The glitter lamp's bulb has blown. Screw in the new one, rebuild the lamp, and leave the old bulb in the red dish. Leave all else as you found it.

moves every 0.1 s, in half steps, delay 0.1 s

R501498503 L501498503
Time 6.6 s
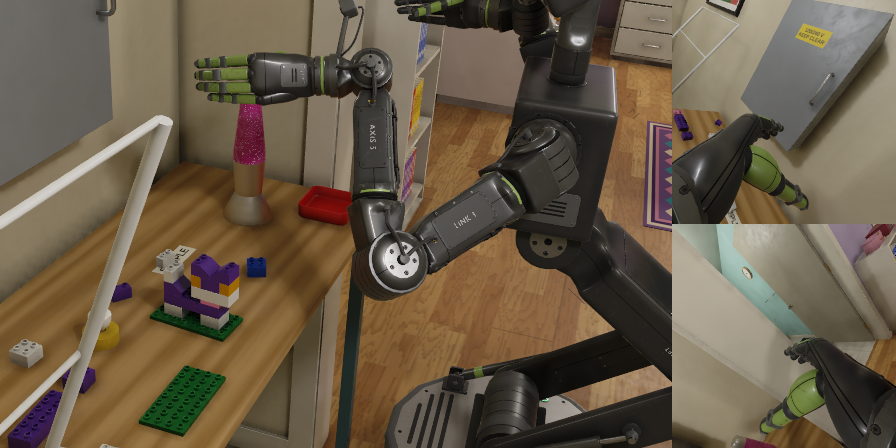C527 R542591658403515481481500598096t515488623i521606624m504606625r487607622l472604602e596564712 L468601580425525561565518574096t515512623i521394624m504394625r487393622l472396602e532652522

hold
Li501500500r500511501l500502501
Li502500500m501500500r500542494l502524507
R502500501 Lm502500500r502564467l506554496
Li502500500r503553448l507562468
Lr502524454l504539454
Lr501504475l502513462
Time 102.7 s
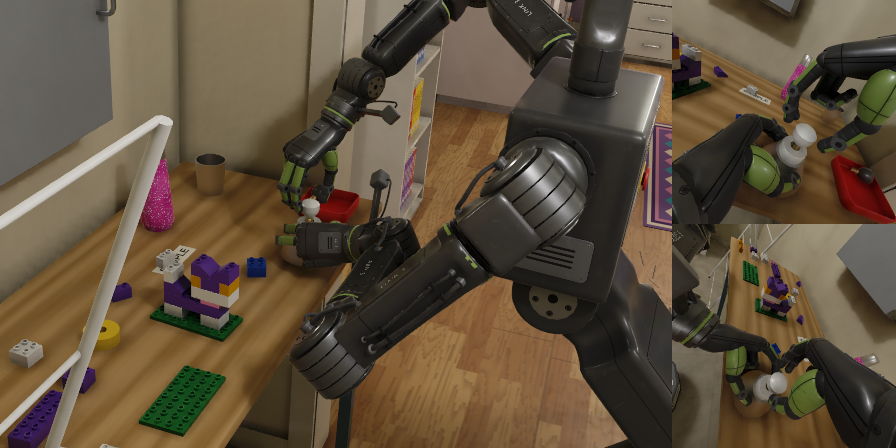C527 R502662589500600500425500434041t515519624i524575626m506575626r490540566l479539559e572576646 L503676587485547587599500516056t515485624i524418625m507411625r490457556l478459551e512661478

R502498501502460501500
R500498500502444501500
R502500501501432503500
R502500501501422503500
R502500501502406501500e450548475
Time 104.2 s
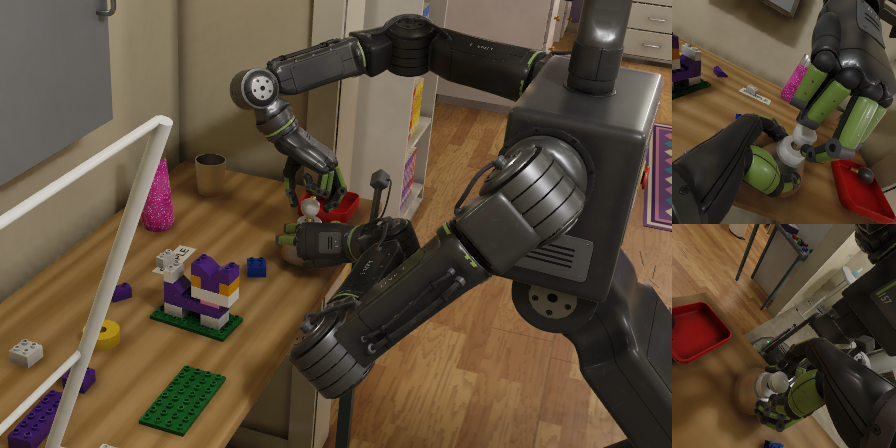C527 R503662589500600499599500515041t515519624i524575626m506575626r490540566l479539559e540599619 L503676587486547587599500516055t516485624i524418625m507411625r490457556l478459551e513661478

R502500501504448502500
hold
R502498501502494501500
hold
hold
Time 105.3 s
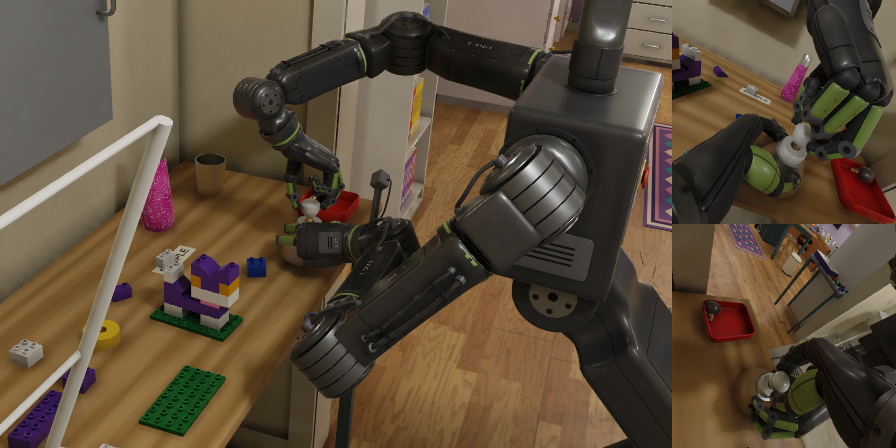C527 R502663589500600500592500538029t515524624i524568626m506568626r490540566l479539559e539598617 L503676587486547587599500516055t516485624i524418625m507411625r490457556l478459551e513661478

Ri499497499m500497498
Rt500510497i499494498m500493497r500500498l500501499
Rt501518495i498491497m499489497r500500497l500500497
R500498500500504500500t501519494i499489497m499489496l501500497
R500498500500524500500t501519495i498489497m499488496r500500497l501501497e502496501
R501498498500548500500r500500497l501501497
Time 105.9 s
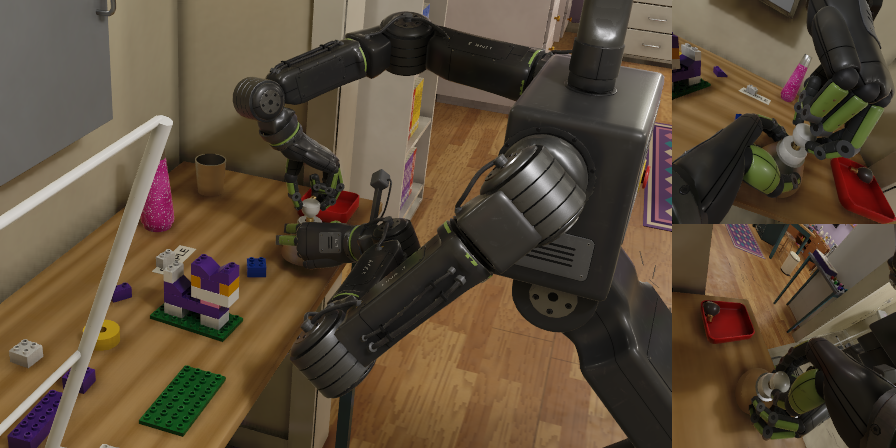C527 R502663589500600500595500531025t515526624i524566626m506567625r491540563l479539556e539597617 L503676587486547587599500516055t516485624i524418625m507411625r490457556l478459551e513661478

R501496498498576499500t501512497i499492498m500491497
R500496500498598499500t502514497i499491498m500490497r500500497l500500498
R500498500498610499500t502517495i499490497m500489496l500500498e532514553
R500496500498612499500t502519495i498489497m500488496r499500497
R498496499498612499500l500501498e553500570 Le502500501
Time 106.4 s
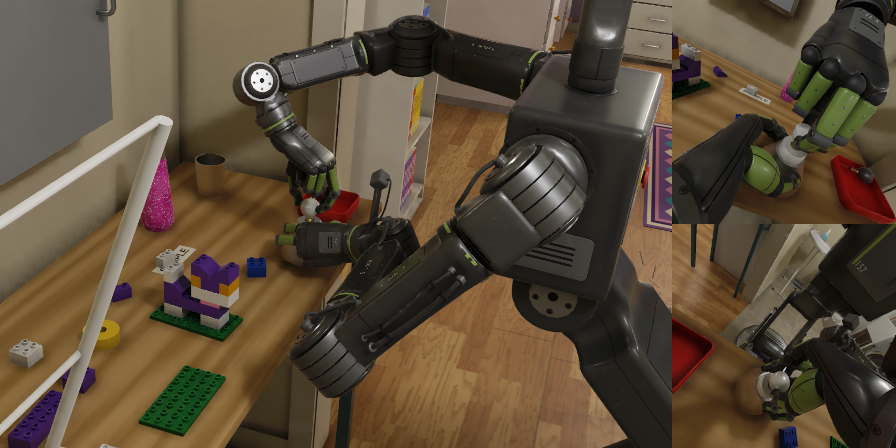C527 R502663589500600500585500447025t516527624i524566626m506567626r490540559l479540553e545601628 L503676587486547587599500516055t516485624i524418625m507411625r490457556l478459551e513660478

R498496499498612499500r500501498
R498494499500612500500t501518495e573488574
R498494499497612501500 Le497502501
R498494499497612501500i498488496r499501499l500501499 L503500499500500500500
R497494501497608501500
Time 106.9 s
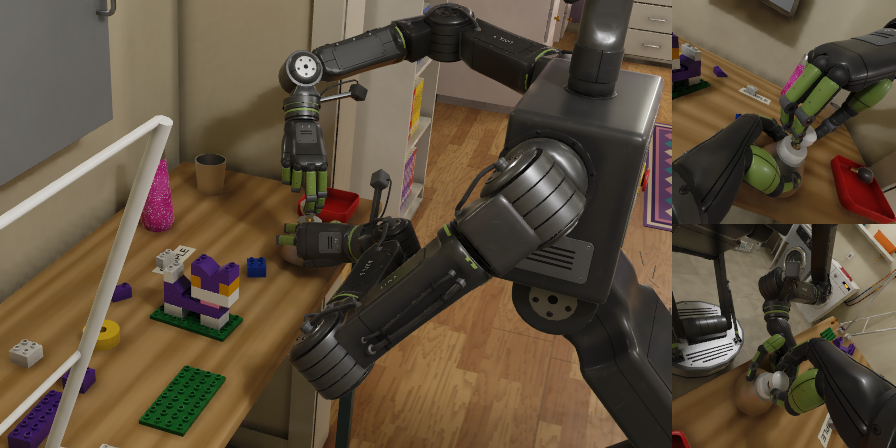C527 R502663589500600501497501400025t517526624i524566626m507567626r490541557l479541551e564597646 L503676587486547587599500516055t517485624i524418625m507411625r490457556l478459551e512661478

R501496498497594501500
R499496497500580500500t500519494r500502499e536448513
R497496496500572500500e516428494 L504500497
R497494496497556501500e503422481
R499494497497542501500
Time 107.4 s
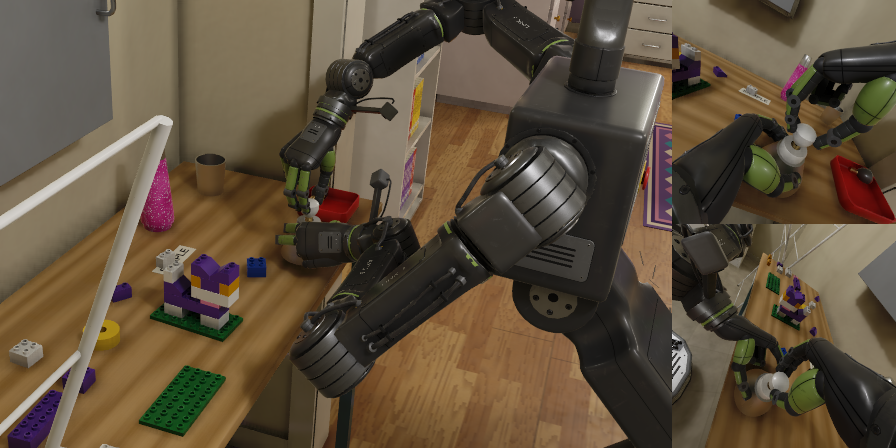C527 R502663589500600500431500427025t516525624i524565625m507566626r490543556l478542550e572582648 L503676587485547587599500516055t516485624i524418625m507411625r490457556l478459551e512661478

R499496497500534500500t500520494i499491497m499490496
R499496497500532500500e484432459
R501496498500532500500e489454468
R501496498500532500500
R503498499501540498500e508538524
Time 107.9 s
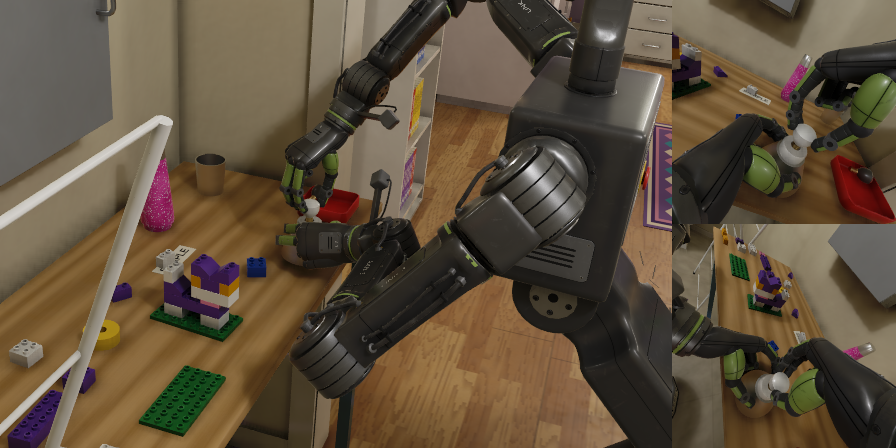C527 R502663588501600500412500452025t515525624i524564625m506566626r490543556l478542550e570569641 L503676587486547587599500516055t516485624i524418625m507411625r490457556l478459551e512661478

R502498501501560498500e509582545
R500498504500580500500t502517496i499493499m500492497e493580528
R500498504500596500500t502516496
R500498500501606498500t502518495i498492498m499491496
R500500500501610498500t502520494i498491497m499490496e423508443
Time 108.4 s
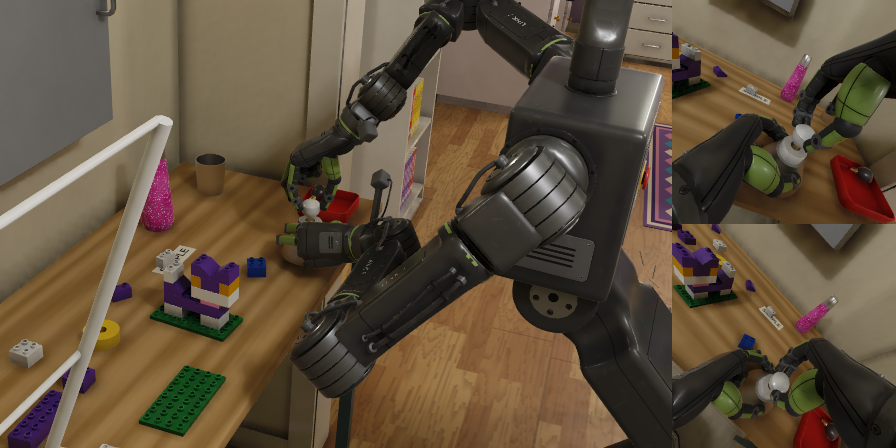C527 R502663588500600499403500526025t515525624i524565626m507566626r490543556l478542550e564584643 L503676587486547587599500516055t516485624i524418625m507411625r490457556l478459551e512661478

R500500500501612498500
R502500501502612496500t502521494e425508426
R502500501502610496500e435502424
R503500499501594498500
R504500500501572498500
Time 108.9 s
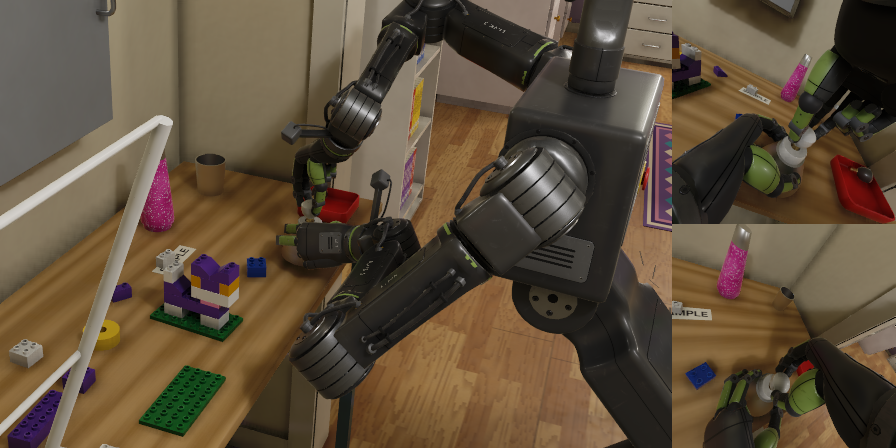C527 R502663588499600500468500595025t514526624i524565625m506566625r490543556l478542550e546587626 L503676587486547587599500516055t516485624i524418625m507411625r490457556l478459551e512661478

R504500500499544497500e483506476
Rt503516496i499493498m500491497
Rm500492497
Rt502518495i499492498m500491497
Rt501517495
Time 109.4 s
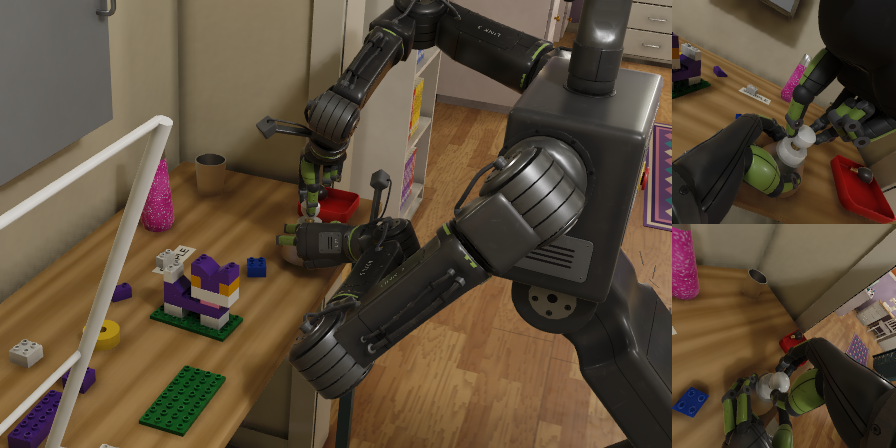C527 R502663588500600500487500599026t515525624i524566626m507567626r490543556l478542550e544587623 L503676587486547587599500516055t516485624i524418625m507411625r490457556l478459551e512661478

R503498499t500508498i499496499m500496499
Rt500499500i500501500m500501500
Rt500497500i500503500m500502500
Rt500495500i500504500m500504500
R502498501500484500500t500492500i499509500m500508500r500499502l500500502
R502498501499460502500t500495500m500507499r500498506l500499503
R502496501499432502500t500498500i500505500m500504499r500499504l501498506
R502496501501408503500i500501500r500498506l500499503e544478551
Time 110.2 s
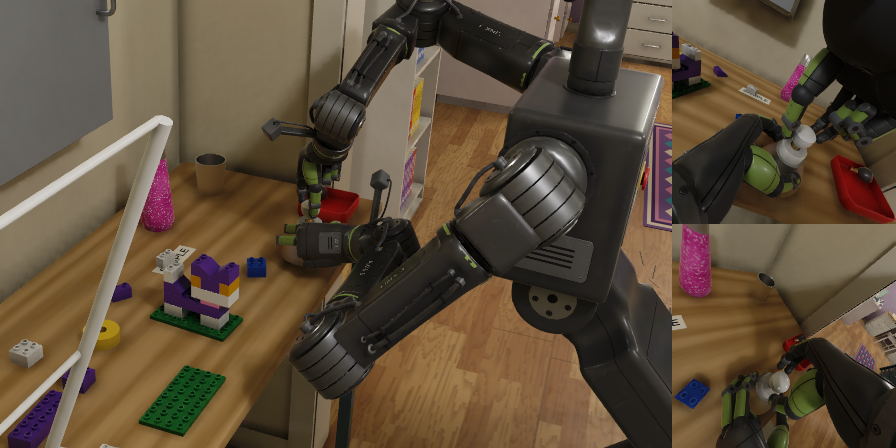C527 R502663588500600500467500594042t515518624i524575626m507575625r490542559l478541553e547586627 L503676587486547587599500516055t516485624i524418625m507411625r490457556l478459551e512661478

R502498501501394503500m500499500r500499505l501498503
R502496501501390503500l501498503e570488570
R502496501499390502500
R501496498499390502500r500500501l500500502e576496559
R501498498500396504500r500500501
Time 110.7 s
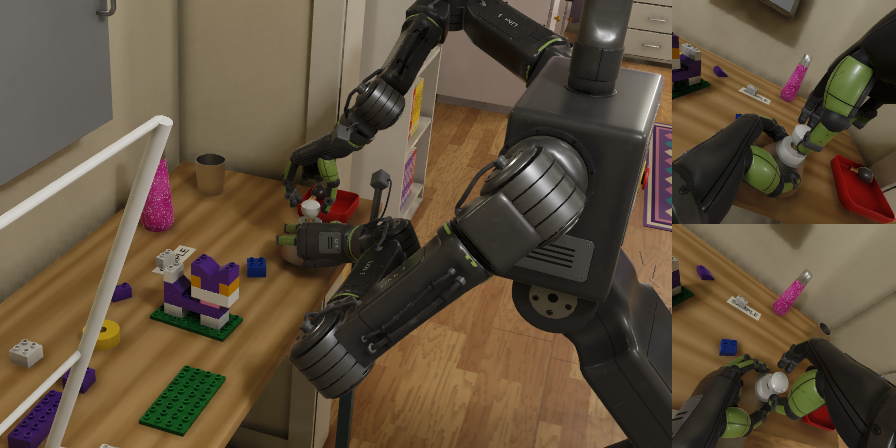C527 R502663589501600500403501524041t515519624i524575626m507575625r490540565l479538558e566582644 L503676587486547587599500516055t516485624i524418625m507411625r490457556l478459551e512661478

R501496498498406504500l500501501e547480523
R501496498499418502500e521454494
R496494498499438502500
R496494500499454502500
R497496501501460503500
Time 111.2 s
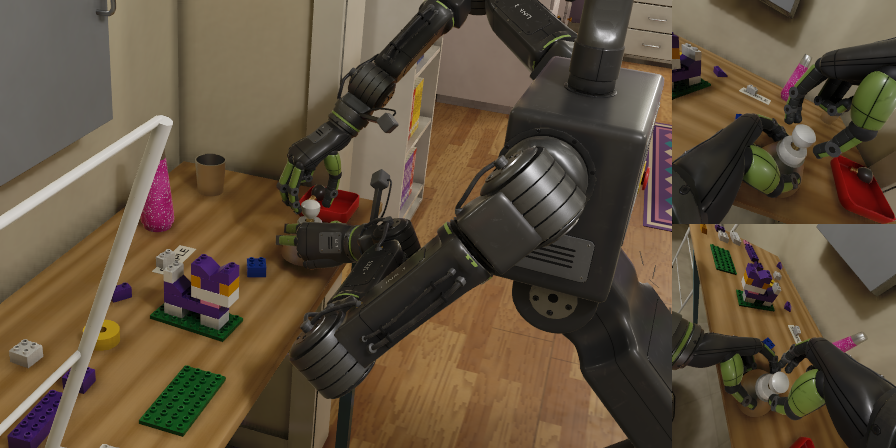C527 R502663588501600500413501451041t515519624i524575626m507575625r490540566l479539559e571574644 L503676587486547587599500516055t516485624i524418625m507411625r490457556l478459551e512661478

R499498502501462503500
R501500503500462500500
R502498501502454501500
R502498501502440501500
R502498501501430503500
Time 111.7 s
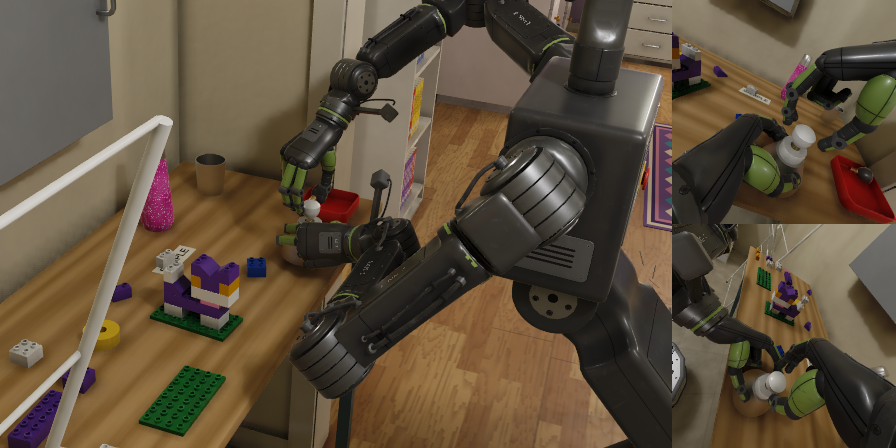C527 R502663589500600501439501421041t515519624i524575626m507575625r490540566l479539559e572589650 L503676587486547587599500516055t516485624i524418625m507411625r490457556l478459551e512661478

R502498501499420502500e470556492
R501500498501406503500
R500500496501394503500e431534455
R502500496502390501500
R503498499504388502500e421510428
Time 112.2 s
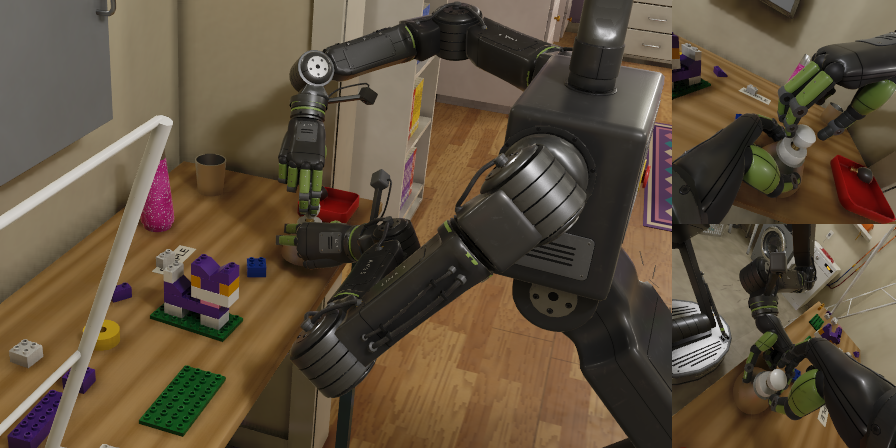C527 R502663589500600499520499402041t515519624i524575626m507575625r490540566l479539559e558600642 L503676587486547587599500516055t516485624i524418625m507411625r490457556l478459551e513660478

R503502499504388502500 Le496508503
R503500499504388502500
R502498501503388504500
R504504502504390502500e456494434
R503500499504390502500
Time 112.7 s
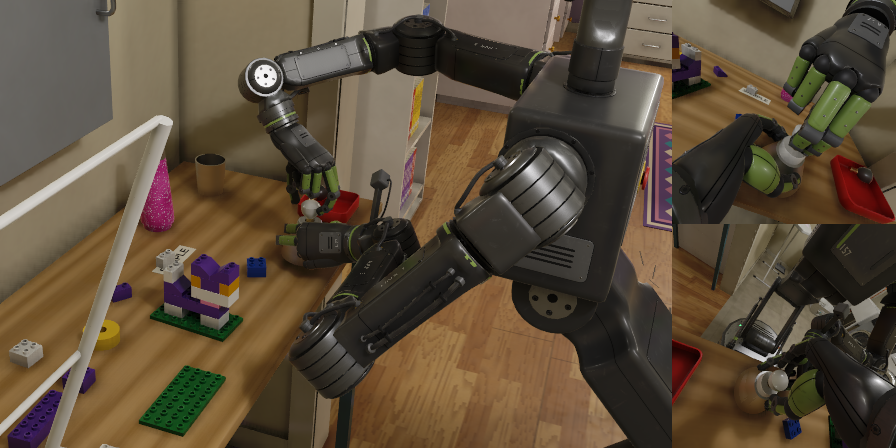C527 R502663589500600498594500467041t515519624i524575626m507575625r490540566l479539559e542601623 L503676587486547587599500516055t516485624i524418625m507411625r490457556l478459551e512661478

R502498501504398502500e475480455
R502498501503420504500
R501498503503448504500
R501498503502476501500
R502498501
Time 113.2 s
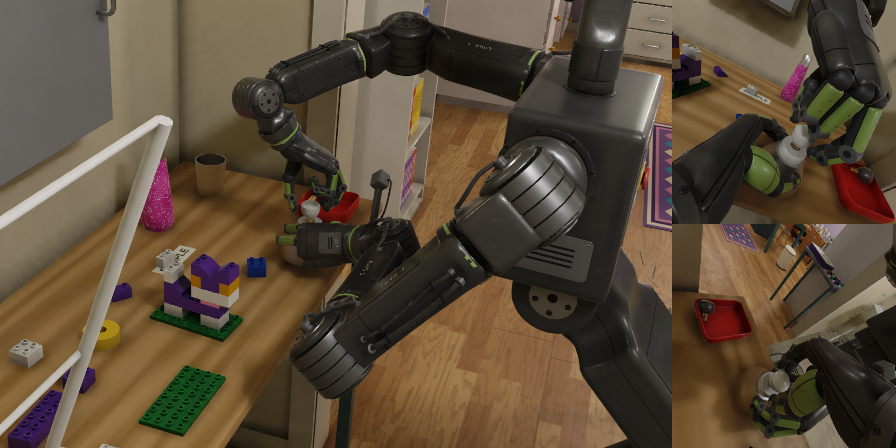C527 R502663589500600500593500538041t515519624i524575626m507575625r490540566l479539559e539598617 L503676587486547587599500516055t516485624i524418625m507411625r490457556l478459551e512661478

hold
hold
Rt500505500i500494500m500495500
R503496499
R503498499i500494500
Rt499504500i500494500m500495500
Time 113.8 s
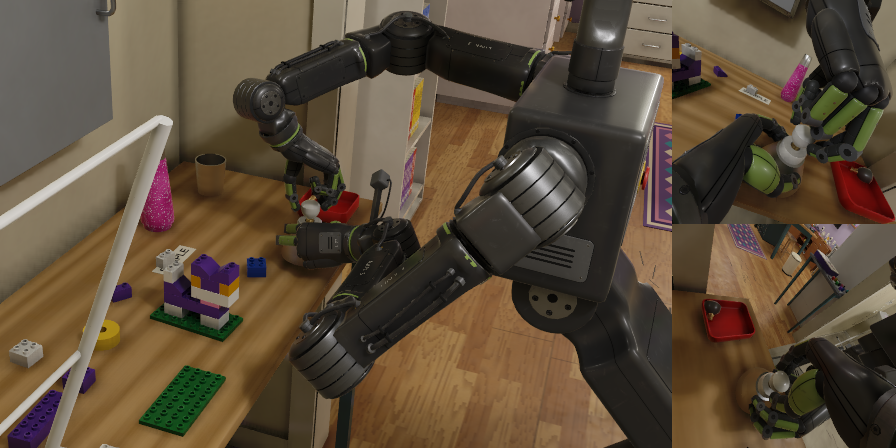C527 R502663589500600500592500538032t516523624i524570626m507570625r490540566l479539559e539597617 L503676587486547587599500516055t516485624i524418625m507411625r490457556l478459551e512661478

Ri500494500m500495500
Rt500504500i500496500
Rt501500500m500499500
Rt501508498i499495498m499496498r500500499
Rt501515496i499491497m499493497r500500497l500500498
R501500498500504500500t501520494i498489496m499490496l501500497
R503498499500524500500r500500497
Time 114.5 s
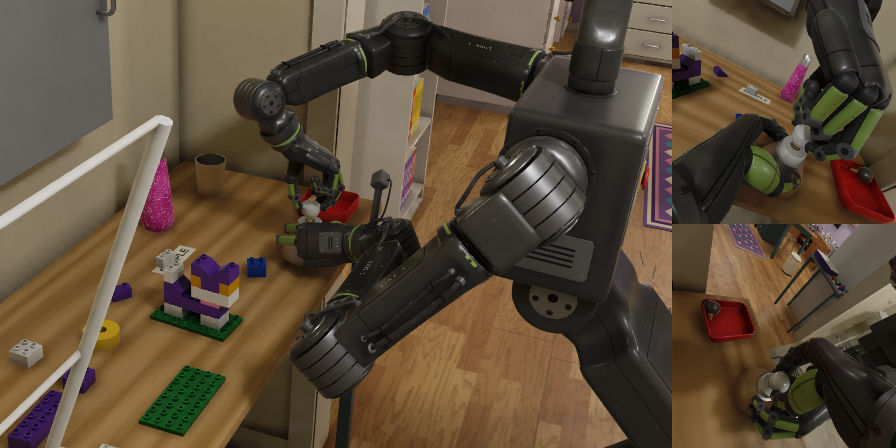C527 R502663589500600500593500538025t515526624i524566625m506567625r490540564l479539558e539598617 L503676587486547587599500516055t516485624i524418625m507411625r490457556l478459551e512661478

R503498499500548500500i498489497r500500497l501501497
R500498500500576500500r500500497e512512521
R501498498498598499500t502518495r500500497l500500498
R501496498498608499500i498488497r500500497l500500498e529510550 Le500500500
R500496500498610499500
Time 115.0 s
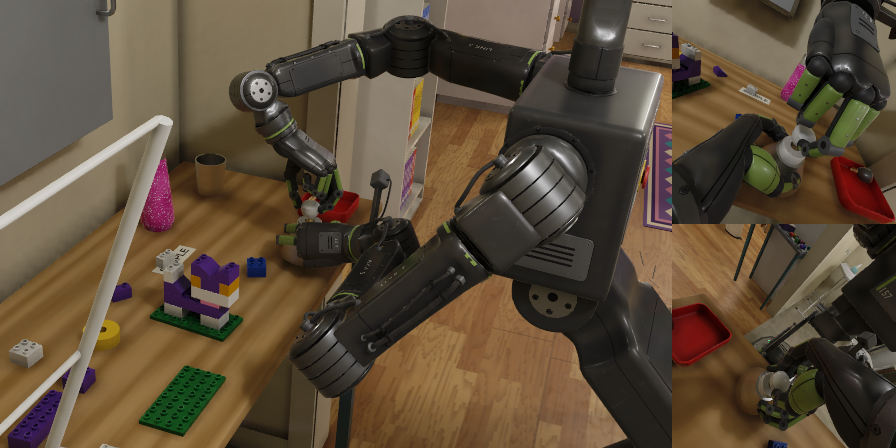C527 R502663589500600500597500475025t515527624i524566625m506567625r490540560l479540554e543601625 L503676587486547587599500516055t516485624i524418625m507411625r490457556l478459551e512661478

R500496500498610499500t501518495r500501497l500501498e553502570
R498496499498610499500
R498494499498610499500e573492574
R500494500498612499500
R498494499500612500500t500518495r499501499l500501499e579476561
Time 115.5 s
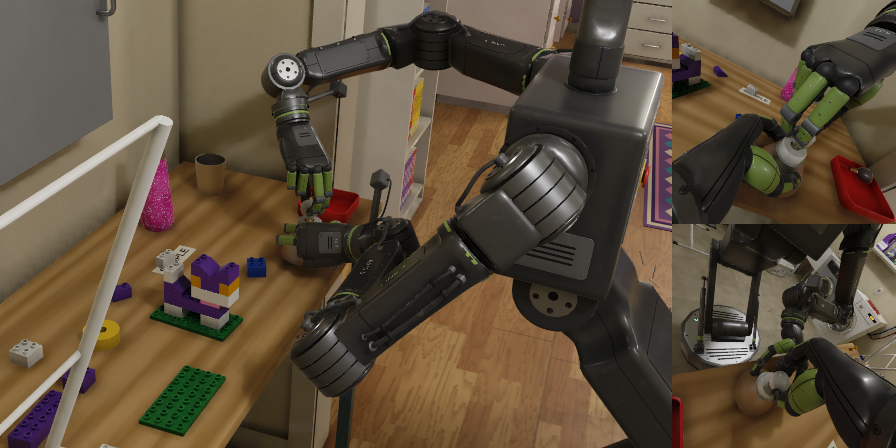C527 R503664589501600500528500404025t516527624i524566626m506567625r490541557l479541552e560600644 L503676587486547587599500516055t516485624i524418625m507411625r490457556l478459551e512661478

R498494499499608502500e569460545
R498494499499592502500
R498496499499578502500
R496496498499570502500e519432498
R497494496499558502500e503418481
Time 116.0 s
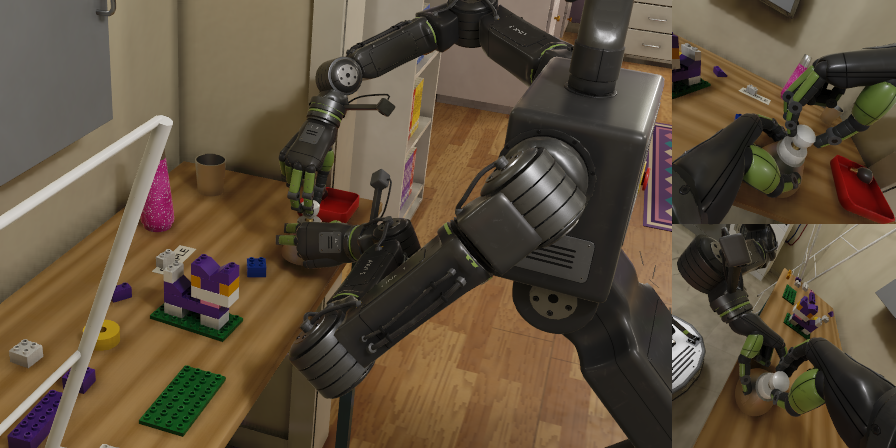C527 R503664589501600500444501417025t515526624i524566626m506567625r490542556l478542551e573587650 L503676587486547587599500516055t516485624i524418625m507411625r490457556l478459551e512661478

R499496497499544502500
R499496497500538500500
R501496498502536501500e489450472
R501496498502536501500e500488496
R501496498500540500500
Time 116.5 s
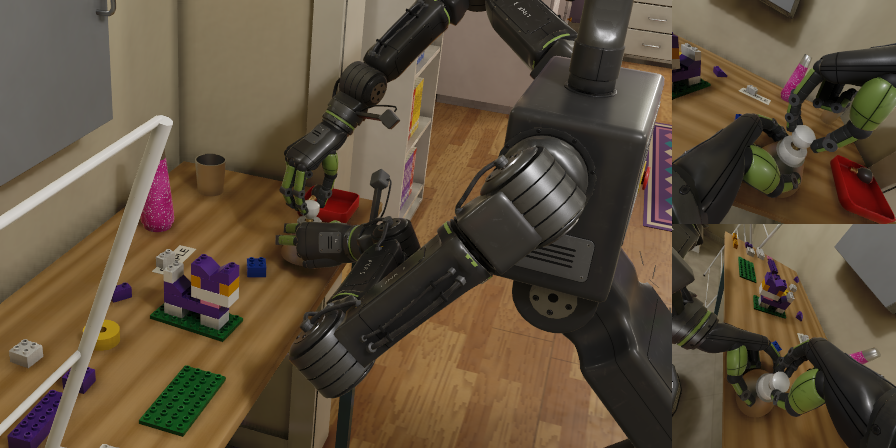C527 R503664588501600500415500447025t515526624i524565626m506566625r490542556l478542551e571574644 L503676587486547587599500516055t516485624i524418625m507411625r490457556l478459551e512661478

R502498501501554498500
R502498501501566498500
R499498502500576500500
R500498500500590500500
R502500501501604498500e433512454
